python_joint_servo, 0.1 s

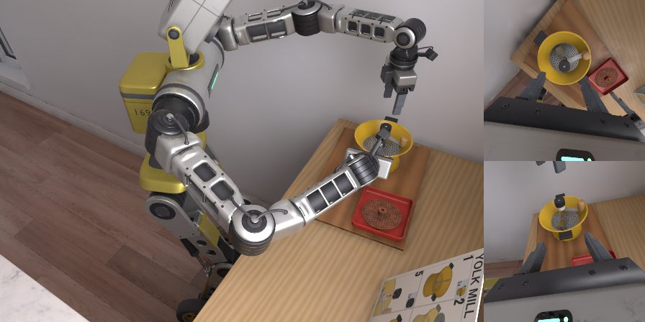R joints 71 42 -77 89 -68 41 -44, 544 -49 172, 26 81 -53, 95 -31 0, 75. L joints 103 8 -99 41 103 -95 -135, 594 107 241, 0 0 -100, 22 -98 0, 70. Torso joints 425. Base. Camera 369 -867 955, -16 69 -71, 98 17 -6
right.servo_j([1.242, 0.736, -1.340, 1.554, -1.189, 0.711, -0.763])
right.gripper.move(0.075)
left.servo_j([1.789, 0.143, -1.720, 0.717, 1.798, -1.654, -2.351])
left.gripper.move(0.070)
torso.move(0.425)
base.move(0.000, 0.000, 0.000)

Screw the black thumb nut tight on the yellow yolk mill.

right.servo_j([1.247, 0.748, -1.333, 1.563, -1.181, 0.723, -0.762])
left.servo_j([1.797, 0.133, -1.714, 0.693, 1.798, -1.670, -2.363])
